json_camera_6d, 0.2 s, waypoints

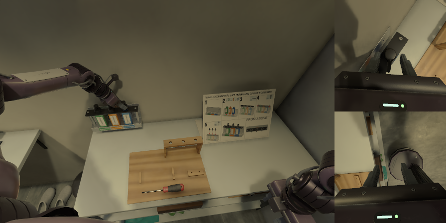R 342 318 494, 5 67 74, 11 73 -67, 50. L -240 -36 812, 38 39 84, 60 59 -54, 46. Base. Head 16 47. Camera 809, 0 -68 -73
{"right": {"position": [0.342, 0.318, 0.494], "rotation": [0.993, -0.113, 0.041, 0.110, 0.732, -0.672], "gripper": 0.050}, "left": {"position": [-0.240, -0.036, 0.812], "rotation": [0.705, -0.710, 0.015, 0.602, 0.586, -0.543], "gripper": 0.046}, "base": [0.000, 0.000, 0.000], "head": [0.280, 0.820]}

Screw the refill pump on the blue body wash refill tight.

{"right": {"position": [0.341, 0.318, 0.493], "rotation": [0.993, -0.115, 0.039, 0.111, 0.729, -0.676], "gripper": 0.050}, "left": {"position": [-0.250, -0.046, 0.784], "rotation": [0.639, -0.766, 0.067, 0.689, 0.532, -0.493], "gripper": 0.046}, "base": [0.000, 0.000, 0.001], "head": [0.277, 0.820]}
